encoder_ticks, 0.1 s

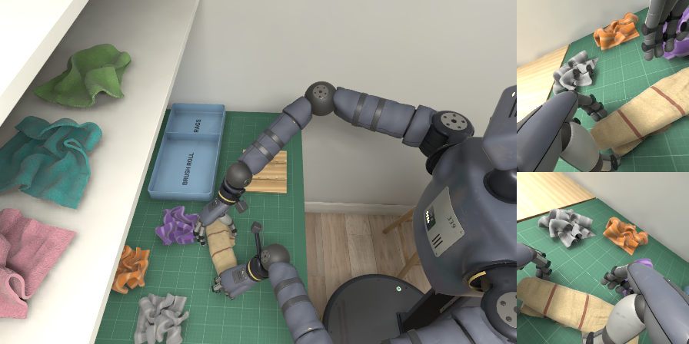R joints 92 27 -117 73 96 -30 34, 654 -88 857, -16 23 -96, 95 31 -9, 79, tips 15 0 124, 21 94 126, 4 94 125, -13 94 122, -27 93 108. L joints 66 19 -90 86 28 -74 101, 603 28 803, 7 -16 -99, -94 -34 -1, 60, tips 15 -10 124, 23 -84 126, 6 -84 125, -10 -40 66, -21 -39 59. Torso joints 678. Base. Camera 513 447 1840, 3 -63 -78, -100 -4 0
3090,2355,711,2876,3145,1707,2432,79,15,0,124,21,94,126,4,94,125,-13,94,122,-27,93,108,2797,2266,1025,3031,2371,1200,3197,60,15,-10,124,23,-84,126,6,-84,125,-10,-40,66,-21,-39,59,678,0,0,2048

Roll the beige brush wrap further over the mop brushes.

3090,2354,711,2876,3145,1707,2433,79,15,0,124,21,93,126,4,94,125,-13,94,122,-28,95,107,2788,2266,1023,3024,2363,1211,3198,60,15,-10,124,23,-84,126,6,-84,125,-10,-40,66,-21,-39,60,678,0,0,2048
